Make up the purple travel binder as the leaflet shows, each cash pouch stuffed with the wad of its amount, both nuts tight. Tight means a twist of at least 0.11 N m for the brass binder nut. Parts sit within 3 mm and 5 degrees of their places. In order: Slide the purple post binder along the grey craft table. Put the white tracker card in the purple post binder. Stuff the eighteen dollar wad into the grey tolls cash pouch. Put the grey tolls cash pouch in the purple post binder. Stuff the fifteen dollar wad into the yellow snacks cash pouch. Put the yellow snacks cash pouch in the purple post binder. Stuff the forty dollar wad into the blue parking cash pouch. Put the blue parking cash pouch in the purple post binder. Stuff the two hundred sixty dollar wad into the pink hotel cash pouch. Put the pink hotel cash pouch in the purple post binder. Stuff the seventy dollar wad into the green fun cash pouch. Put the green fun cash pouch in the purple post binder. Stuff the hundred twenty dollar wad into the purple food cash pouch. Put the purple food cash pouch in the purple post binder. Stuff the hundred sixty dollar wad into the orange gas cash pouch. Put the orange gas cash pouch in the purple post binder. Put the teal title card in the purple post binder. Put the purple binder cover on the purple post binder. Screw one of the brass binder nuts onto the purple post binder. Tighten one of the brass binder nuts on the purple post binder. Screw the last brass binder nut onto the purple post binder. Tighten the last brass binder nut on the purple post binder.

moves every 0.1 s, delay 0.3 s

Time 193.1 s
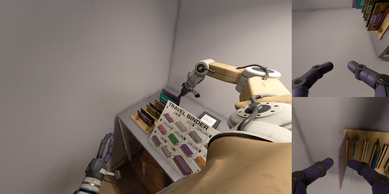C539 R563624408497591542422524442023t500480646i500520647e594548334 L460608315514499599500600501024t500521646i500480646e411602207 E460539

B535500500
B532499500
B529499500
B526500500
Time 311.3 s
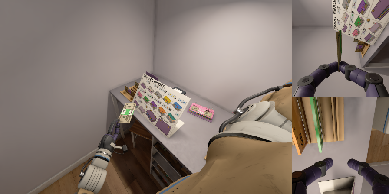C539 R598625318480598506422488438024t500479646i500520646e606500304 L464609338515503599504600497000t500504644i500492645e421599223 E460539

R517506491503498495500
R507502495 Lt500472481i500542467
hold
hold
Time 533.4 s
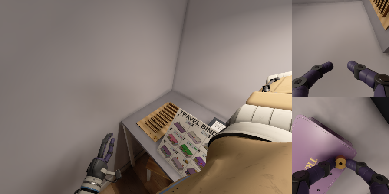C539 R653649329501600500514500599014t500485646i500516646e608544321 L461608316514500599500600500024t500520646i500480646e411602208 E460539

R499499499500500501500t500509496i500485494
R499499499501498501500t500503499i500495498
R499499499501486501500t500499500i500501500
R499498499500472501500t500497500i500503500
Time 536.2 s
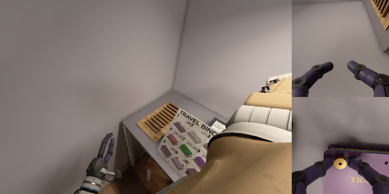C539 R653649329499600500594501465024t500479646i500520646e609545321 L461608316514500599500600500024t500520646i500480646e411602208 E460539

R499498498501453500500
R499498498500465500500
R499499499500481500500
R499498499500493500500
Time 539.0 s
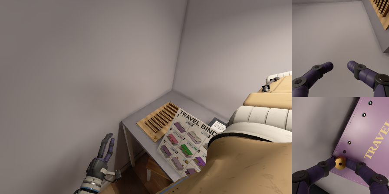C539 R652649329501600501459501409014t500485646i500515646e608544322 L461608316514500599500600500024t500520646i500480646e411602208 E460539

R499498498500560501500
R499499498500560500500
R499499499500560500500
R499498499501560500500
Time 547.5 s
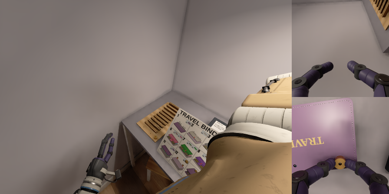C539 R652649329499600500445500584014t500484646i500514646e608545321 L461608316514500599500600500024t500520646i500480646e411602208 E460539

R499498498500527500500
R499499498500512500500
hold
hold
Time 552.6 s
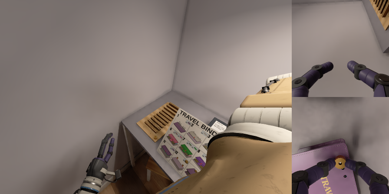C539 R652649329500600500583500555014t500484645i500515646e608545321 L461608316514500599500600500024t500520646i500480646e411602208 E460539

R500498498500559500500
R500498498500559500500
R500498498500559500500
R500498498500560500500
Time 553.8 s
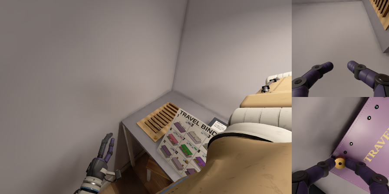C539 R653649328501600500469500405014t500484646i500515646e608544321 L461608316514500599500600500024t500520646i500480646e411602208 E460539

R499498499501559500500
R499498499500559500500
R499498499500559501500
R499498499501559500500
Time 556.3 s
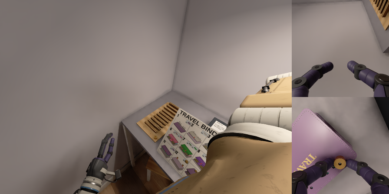C539 R652649329500600500469499595021t500480646i500518646e608545321 L461608316514500599500600500024t500520646i500480646e411602208 E460539

R499498498500463500500
R500498499500481500500
Ri500501500
R499499498500499500500
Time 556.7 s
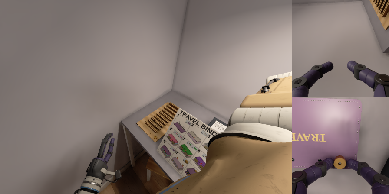C539 R652649329500600500412500547023t500480646i500519646e608544321 L461608316514500599500600500024t500520646i500480646e411602208 E460539

R499499498
hold
Rt500505500i500496500
hold
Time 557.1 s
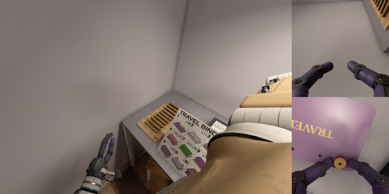C539 R652649329500600500407500537024t500479646i500520646e608544321 L461608316514500599500600500024t500520646i500480646e411602208 E460539

Rt500505500i500496500
Rt500501500i500495500
R499498499500503500500t500502499i500499500
R499498499500514500500t500507497i500492497
R499499499500528500500t500512495i500486494
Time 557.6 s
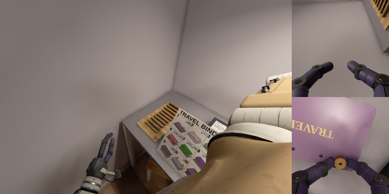C539 R652649329500600500407500537018t500483647i500517647e608544321 L461608316514500599500600500024t500520646i500480646e411602208 E460539

R499499499501544500500t500515494i500482492
R499498499501554500500
R499498499501559500500
R499498499500558500500
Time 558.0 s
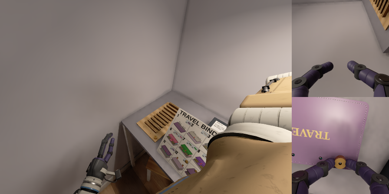C539 R652650329500600500421500561015t500484646i500515646e608544321 L461608316514500599500600500024t500520646i500480646e411602208 E460539

R499498499500550500500
R500498499500537500500
R500498499501520500500
hold
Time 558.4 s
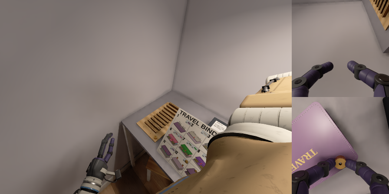C539 R652650329500600500491500600014t500484646i500515646e608544322 L461608316514500599500600500024t500520646i500480646e411602208 E460539

hold
R499498499500500500500
hold
Rt500510497i500486495
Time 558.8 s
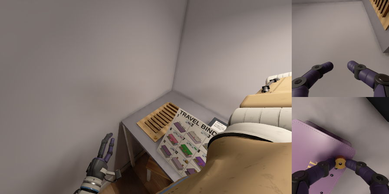C539 R652650329500600500516500599014t500484646i500515646e608544321 L461608316514500599500600500024t500520646i500480646e411602208 E460539

Rt500503499i500495499
R499497499500498500500t500499500i500501500
R499498499500487500500t500497500i500503500
R499498499500473500500i500503500
R500498498500458500500
R500498498500448500500i500501500
R499499498500442500500
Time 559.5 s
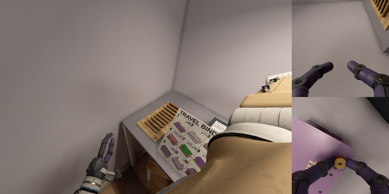C539 R652649329500600500504500600019t500481646i500517646e608544322 L461608316514500599500600500024t500520646i500480646e411602208 E460539

R499499498500441500500
R499498498500441500500t500499500
R499498499500442500500i500501500
R499498499500441500500
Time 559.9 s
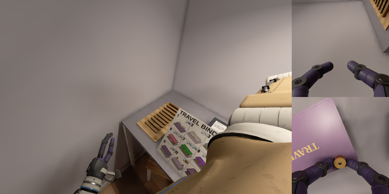C539 R652649329500600500434500575021t500481646i500519646e608544321 L461608316514500599500600500024t500520646i500480646e411602208 E460539

R500498498500440500500t500499500
R500499498500441500500i500501500
R500499498500441500500
R499498498500441500500
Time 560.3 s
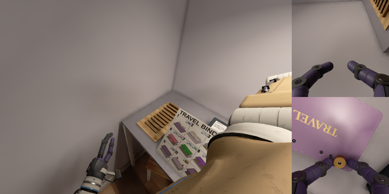C539 R652649329500600500400500500023t500480646i500519646e608544321 L461608316514500599500600500024t500520646i500480646e411602208 E460539

R499498498500441499500
R500498498500441499500
R500498498500442500500
R500498498500442500500
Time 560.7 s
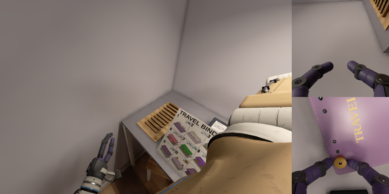C539 R652649329500600500435499424024t500479646i500520646e608544321 L461608316514500599500600500024t500520646i500480646e411602208 E460539

R500499498500440500500
R500499499500441500500
R499498499500441500500
R499498498500442500500
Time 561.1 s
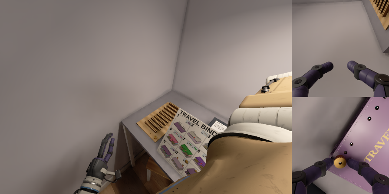C539 R652649329500600500514500401024t500479646i500520646e608544321 L461608316514500599500600500024t500520646i500480646e411602208 E460539

R499498499500443501500
R500499499500453501500
R500499498500466500500
R499498498500480500500
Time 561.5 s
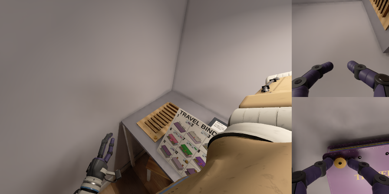C539 R652649329500600500583499445024t500479646i500520646e608544321 L461608316514500599500600500024t500520646i500480646e411602208 E460539

hold
hold
hold
Rt500506500i500495500
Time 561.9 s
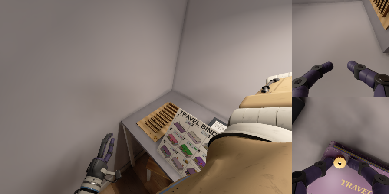C539 R652649329500600499599500484024t500479646i500520646e608544321 L461608316514500599500600500024t500520646i500480646e411602208 E460539

hold
Rt500506500
Rt500501500i500499500
Rt500513494i500482492
Rt500525487i500465481
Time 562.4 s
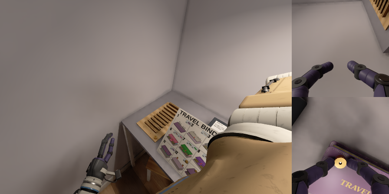C539 R652649329500600499599500484017t500484647i500517647e608544321 L461608316514500599500600500024t500520646i500480646e411602208 E460539

Rt500533480i500456469
Ri500457471
R500498498501507500500
R500498498501518500500
R500498498500532500500i500457470
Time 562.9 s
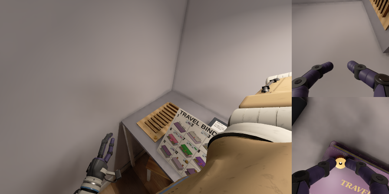C539 R652649329500600499599500484012t500486645i500515646e608544321 L461608316514500599500600500024t500520646i500480646e411602208 E460539

R499498498500545500500
R499498498500554500500
R499498498500556500500
R499498498501556500500
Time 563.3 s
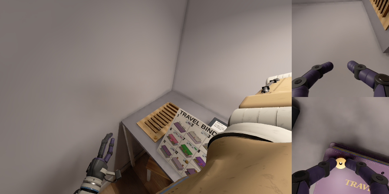C539 R652649329500600500588500453012t500486645i500515646e608545321 L461608316514500599500600500024t500520646i500480646e411602208 E460539

R499498498501557500500
R499498498500556501500
R499498498500555501500
R499498498500556500500
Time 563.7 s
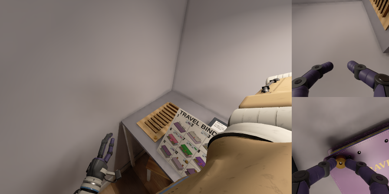C539 R652649329500600501527501404012t500486645i500515646e608544321 L461608316514500599500600500024t500520646i500480646e411602208 E460539

R499498498500555500500
R499498498501556500500
R499498498501557500500
R499498499500555500500
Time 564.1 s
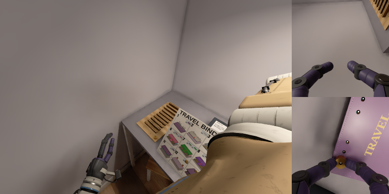C539 R652649329500600501449500414012t500486645i500515646e608545321 L460608316514500599500600500024t500520646i500480646e411602208 E460539

R499498499500556501500
R499498499501551500500
R499498499500542500500
R499498499500537500500
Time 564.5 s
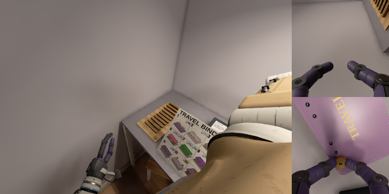C539 R652649329500600501403500477012t500486645i500515646e608544321 L460608316514500599500600500024t500520646i500480646e411602208 E460539

R499498499500534500500
R499498499501533500500
R499498499501531500500
R499498499500522500500
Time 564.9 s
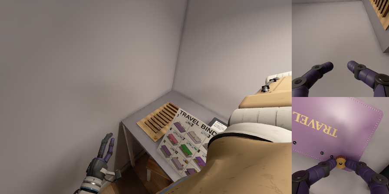C539 R652649329501600501407500536012t500486645i500515646e608544322 L460608316514500599500600500024t500520646i500480646e411602208 E460539

R499498499500511500500
hold
R500498498500501500500
hold
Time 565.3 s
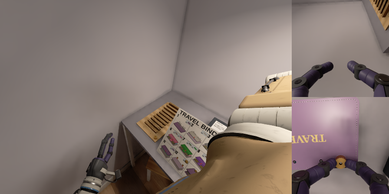C539 R652649329501600501426500568012t500486645i500515646e608544322 L461608316514500599500600500024t500520646i500480646e411602208 E460539

hold
R499498498500522500500
R499498498500539500500
R500498499500531500500
hold
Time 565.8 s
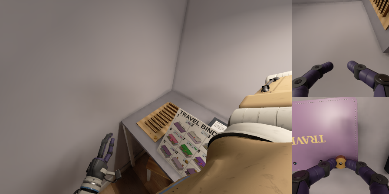C539 R652649329501600501429500570012t500486645i500515646e608544322 L461608316514500599500600500024t500520646i500480646e411602208 E460539

R499498498
R499498498
R499498498500501500500t500524487i500465480
Rt500509497i500487495
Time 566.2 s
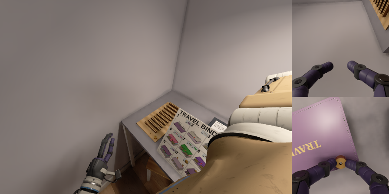C539 R652649329501600500457500590012t500486645i500515646e608544322 L461608316514500599500600500024t500520646i500480646e411602208 E460539

Rt500499500i500501500
Rt500497500i500503500
Rt500495500i500504500
Rt500492500i500506500
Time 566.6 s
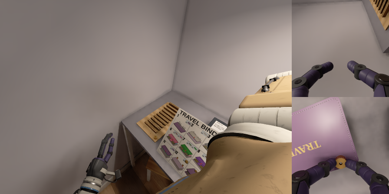C539 R652649329501600500458500591015t500485646i500516646e608544322 L460608316514500599500600500024t500520646i500480646e411602208 E460539

Ri500506500
Rt500496500i500503500
R500497499t500499500
R500492499
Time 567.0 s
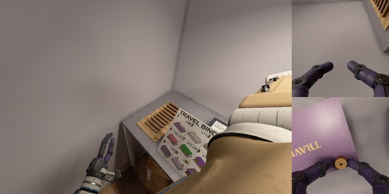C539 R652649329501600500458500591029t500477646i500522646e608544322 L461608316514500599500600500024t500520646i500480646e411602208 E460539

R499486498
R495481498500499502500
R489478499499499505500
R474482500496498512500
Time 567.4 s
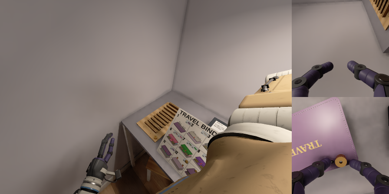C539 R652647329501600500458500591031t500476646i500523646e607542323 L461608316514500599500600500024t500520646i500480646e411602208 E460539

R458486502493497518500
R446490505492496522500
R439491509493495525500
R437492512494495525500
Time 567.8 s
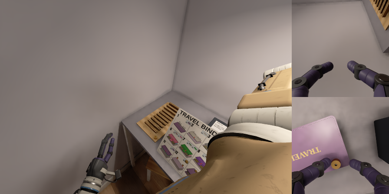C539 R642640329487599495456499590031t500476646i500523646e606539325 L461608316514500599500600500024t500520646i500480646e411602208 E460539

R436493513496496525500
R436494516497497523500
R436495517499497522500
R436496520500498520500
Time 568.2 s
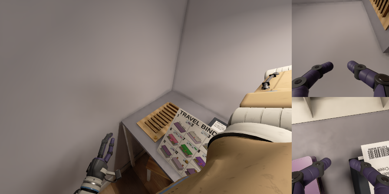C539 R616637334455588484452491587031t500476646i500523646e607542323 L461608316514500599500600500024t500520646i500480646e411602208 E460539

R436497521501498519500
R437497522503498518500
R437498523504498517500
R439499524504499515500
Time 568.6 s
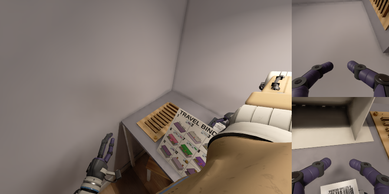C539 R591635343433572481453478585031t500476646i500523646e606546324 L461608316514500599500600500024t500520646i500480646e411602208 E460539

R440500524505499513500
R440500525507499511500
R442500524507499510500
R442501525508498508500
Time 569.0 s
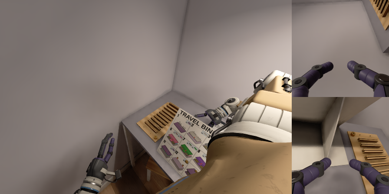C539 R564635353419556483458463583031t500476646i500523646e604549325 L461608316514500599500600500024t500520646i500480646e411602208 E460539

R442503525510498506500
R442504524512498503500
R441505523513496501500
R440506521516494496500
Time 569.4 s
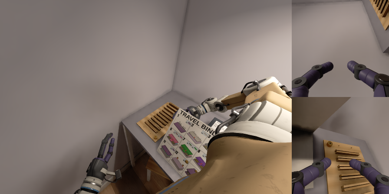C539 R539636364412546487461448576031t500476646i500523646e599557328 L461608316514500599500600500024t500520646i500480646e412602208 E460539

R441508518519491491500
R451509509520488485500e469493521
R463508500521486480500
R478507491520485477500
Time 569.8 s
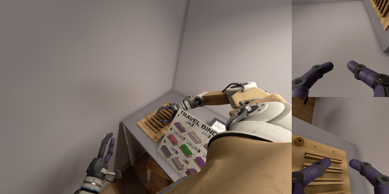C539 R514640374415551489453434559031t500476646i500523646e587563335 L461608316514500599500600500024t500520646i500480646e412602207 E460539

R489507483517483475500
R498506477515483474500
R503506473514483473500
R508506469512483472500
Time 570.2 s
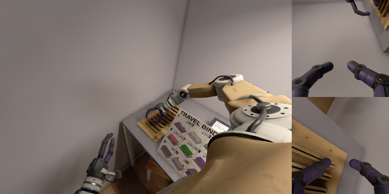C539 R504645371437577490424441528031t500476646i500523646e579557342 L461608316514500599500600500024t500520646i500480646e412602207 E460539

R512506467510483472500
R515505466508484474500
R516504468506486476500e466498509
R512503475504490482500
